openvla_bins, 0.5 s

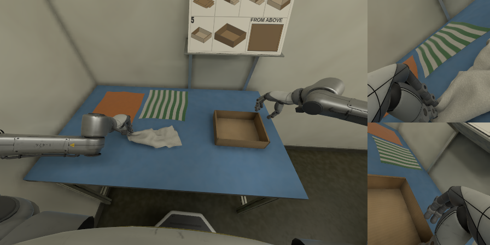R 391 -49 664, -5 59 81, -56 -68 47, 45, tips 14 20 134, 24 82 135, 7 82 135, -11 82 131. L -277 49 692, 0 61 79, -8 79 -61, 0, tips 17 -41 134, 26 -53 135, 9 -54 136, -11 -52 132. Base. Head 5 50. Camera 1415, 0 -64 -77

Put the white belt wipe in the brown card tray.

52 128 128 125 137 136 111 128 128 128 128 128 128 128 128 128 128 128 128 128 128 128 128 128 128 1 128 128 128 128 128 128 128 128 128 128 128 128 128 128 128 128 128
